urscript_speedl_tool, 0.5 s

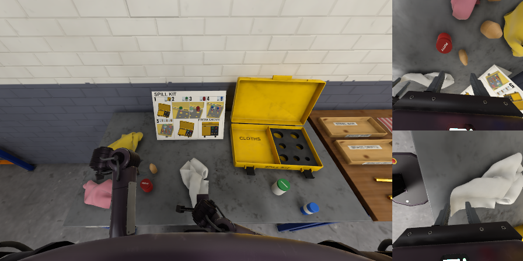R 26 754 156, -1 96 29, -1 -29 96, 36. L -240 632 292, 28 91 29, -43 -15 89, 60. Base. Head 0 52. Camera 796, 0 78 62, 100 0 0

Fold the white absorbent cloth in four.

speedl(in_tool([-0.018, 0.043, -0.066, 0.00, 0.00, 0.00]), a=5) # right
rq_move(171) # right
speedl(in_tool([0.000, 0.000, 0.000, 0.00, 0.00, 0.00]), a=5) # left
rq_move(116) # left
set_base([0.000, 0.000, 0.000])
set_head([0.00, 0.00])
